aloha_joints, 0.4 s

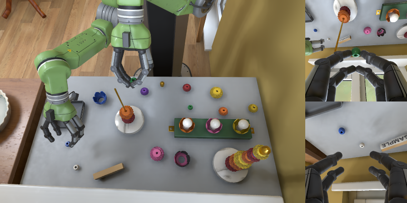R joints 35 -22 38 94 161 89 53, 479 -437 125, 54 -23 -81, 40 92 0, 56, tips 18 -36 147, 18 36 147, -18 36 146, -18 -36 146. L joints -58 -6 61 80 29 -137 -11, 416 -169 311, 53 -17 -83, 31 95 1, 15, tips 18 15 147, 18 -16 147, -18 -7 144, -18 7 144. Torso joints 738. Base. Camera 697 -135 753, -43 2 -90, 16 99 -5
[-1.012, -0.103, 1.061, 1.402, 0.513, -2.384, -0.185, 0.12, 0.018, 0.015, 0.147, 0.018, -0.016, 0.147, -0.018, -0.007, 0.144, -0.018, 0.007, 0.144, 0.605, -0.382, 0.665, 1.642, 2.810, 1.551, 0.925, 0.45, 0.018, -0.036, 0.147, 0.018, 0.036, 0.147, -0.018, 0.036, 0.146, -0.018, -0.036, 0.146, 0.738, 0.000, 0.000, 0.000]

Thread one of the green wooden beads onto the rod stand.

[-1.045, 0.040, 0.967, 1.346, 0.457, -2.218, -0.378, 0.01, 0.018, 0.007, 0.144, 0.018, -0.005, 0.143, -0.018, -0.005, 0.143, -0.018, 0.004, 0.142, 0.602, -0.388, 0.662, 1.649, 2.806, 1.539, 0.936, 0.45, 0.018, -0.037, 0.147, 0.018, 0.036, 0.147, -0.018, 0.035, 0.146, -0.018, -0.035, 0.146, 0.738, 0.000, 0.000, 0.000]
